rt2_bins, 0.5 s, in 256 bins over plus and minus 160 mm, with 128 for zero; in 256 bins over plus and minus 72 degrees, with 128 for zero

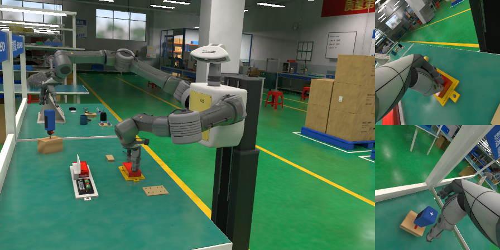R 768 -470 260, 0 0 -100, 51 -86 0, 104, tips 9 -10 133, 25 111 135, 6 109 136, -12 104 133. L 452 34 51, -1 -5 -100, 49 87 -5, 0, tips 17 -42 135, 26 -58 135, 7 -58 136, -11 -44 68. Base. Camera 882 1393 568, -44 -87 -21, -90 43 6

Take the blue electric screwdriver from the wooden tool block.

0 128 128 104 128 128 127 48 130 138 129 128 120 129 128 119 128 128 123 127 128 128 127 128 128 128 255 128 128 128 128 128 128 128 128 128 128 128 128 128 128 128
